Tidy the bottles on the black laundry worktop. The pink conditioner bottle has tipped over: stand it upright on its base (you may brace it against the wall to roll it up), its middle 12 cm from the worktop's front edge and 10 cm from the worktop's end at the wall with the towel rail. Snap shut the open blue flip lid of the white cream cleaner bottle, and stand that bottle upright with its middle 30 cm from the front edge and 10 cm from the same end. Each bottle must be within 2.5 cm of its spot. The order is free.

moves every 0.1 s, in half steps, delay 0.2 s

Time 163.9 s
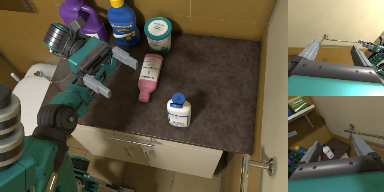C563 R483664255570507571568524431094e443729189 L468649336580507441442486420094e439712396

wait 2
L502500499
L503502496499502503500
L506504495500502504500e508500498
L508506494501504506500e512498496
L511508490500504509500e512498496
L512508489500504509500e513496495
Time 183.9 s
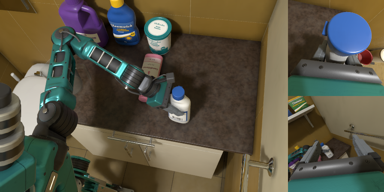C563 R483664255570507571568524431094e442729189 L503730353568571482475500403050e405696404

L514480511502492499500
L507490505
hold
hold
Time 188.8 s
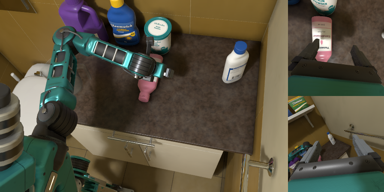C563 R483664255570507571568524431094e442729189 L481737394518589542594497465094e407696405

L468506503496488504500
L485504501497494504500
L496502500
L500500500
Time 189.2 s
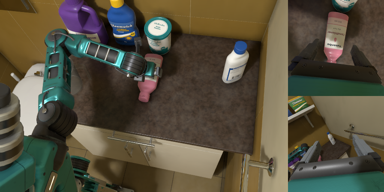C563 R483664255570507571568524431094e442729189 L471739395510591540597500477094e400697404

hold
L501502502
L502516508
L503532514
L505546520
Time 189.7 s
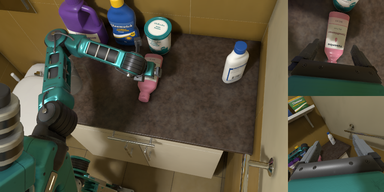C563 R483664255570507571568524431094e442729189 L471740395509591540597500477094e399697404

L506556524
L505552522e497502499
L505542518e500504500
L505532513e498502501
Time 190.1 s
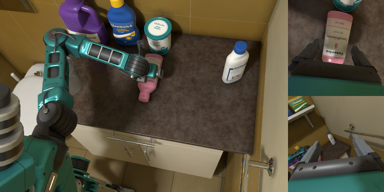C563 R483664255570507571568524431094e442729189 L472751400509591540597501477094e398696404

L503524510
L500512504
hold
L500500500
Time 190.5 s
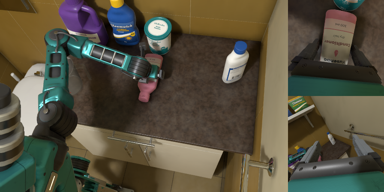C563 R483664255570507571568524431094e443729189 L473757402509591539597500477094e398696404

hold
L500500500500500500493
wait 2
L500500500500500500493
hold
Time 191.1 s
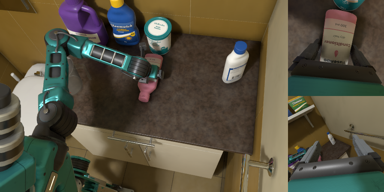C563 R483664255570507571568524431094e443729189 L473757402509591540597500477087e398696404

L500500500500500500493
hold
L500500500500500500493
hold
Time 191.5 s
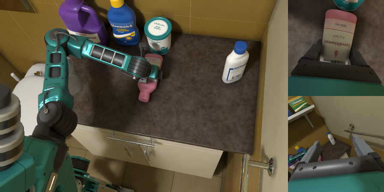C563 R483664255570507571568524431094e443729189 L473757402509591540597500477077e398696404

L500500500500500500493
L500498500
L501484497
L503468492497498499500
L511450486491494496500
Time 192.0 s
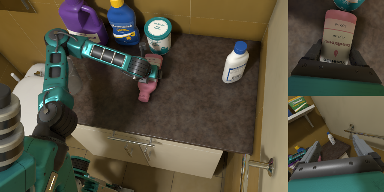C563 R483664255570507571568524431094e443729189 L473757402509591539597500477076e398696404

L518438482484492495492
L522442482479490495500
L525452483479490495500e519512502
L519464488484492495500
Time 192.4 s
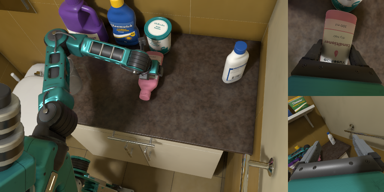C563 R483664255570507571568524431094e443729189 L475747400510594533598497481075e399697404

L512476494491494496500
L507488496496496497500
hold
hold
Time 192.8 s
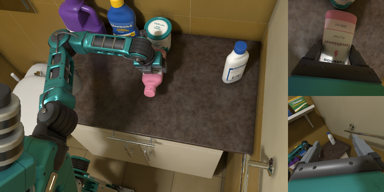C563 R483664255570507571568524431094e442729189 L479739397512597522599491488075e402698404

hold
L507496492495498498500
L517494485487494497500
L528492477482492496500
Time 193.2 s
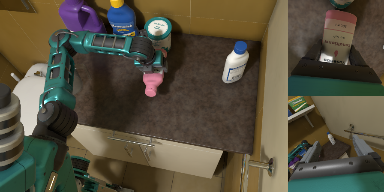C563 R483664255570507571568524431094e442729189 L479739397512597521599490489075e403698404

L538490469477488494500
L546488463473486491500
L552486460470486490500
L555484459468484489500
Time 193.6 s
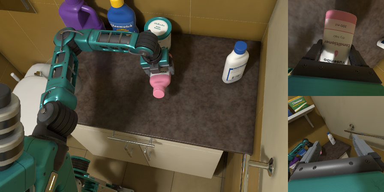C563 R483664255570507571568524431094e442729189 L487737391515599507599485499075e407697404

L554484457468484489500e533496499
L553484458469484491500e529498499
L553484459470484490500e524496499
L553486459470484489500
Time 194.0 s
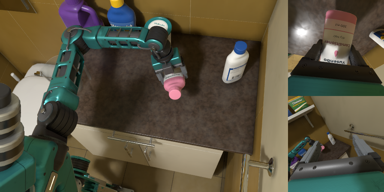C563 R483664255570507571568524431094e442729189 L499735382522596485597480515075e415696405

L553486459468484489500
L552488460469484491500
L554490461469484491500
L554490461468484489500
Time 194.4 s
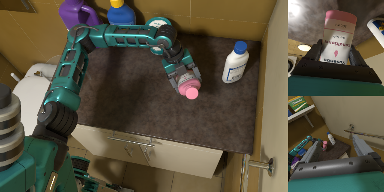C563 R483664255570507571568524431094e443729189 L511732373532588466592479532075e421694404

L553492462468484489500
L554496461468484489500
L554498461468484489500
L554500461469484491500
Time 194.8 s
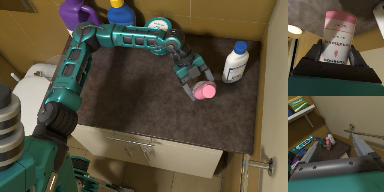C563 R483664255570507571568524431094e443729189 L523730364544575451586482549075e426691403

L553502462470484490500
L553504462470484489500
L553504464468484489500
L549510468470486490500
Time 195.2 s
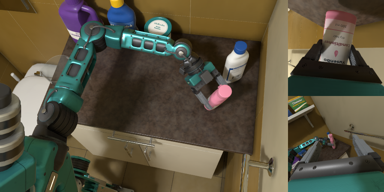C563 R483664255570507571568524431094e443729189 L536731355555558440578490562075e433689402

L541516475476486492500
L524528486487490496500
L508536494495496498500
L501530497
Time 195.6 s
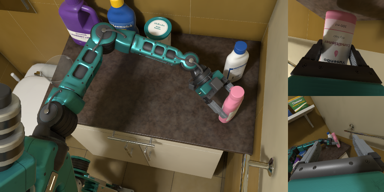C563 R483664255570507571568524431094e443729189 L546734349565542437570499572075e441688399

L500518500
L497508499
hold
hold
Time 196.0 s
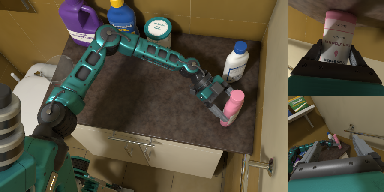C563 R483664255570507571568524431094e443729189 L547740349566541437569500572075e444690398

hold
L497504499500502500519
L496502502
hold
L496500504501500502500
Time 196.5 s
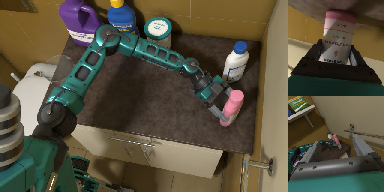C563 R483664255570507571568524431094e443729189 L547740349566540437569499572075e443690398

L491494509
L483488515
L473482527
L464476539
